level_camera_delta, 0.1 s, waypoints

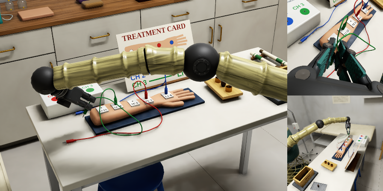R -225 756 1255, 44 70 57, 80 0 -61, 10. Camera 885, -2 51 86, 100 3 0

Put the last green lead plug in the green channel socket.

R480481613534474480495
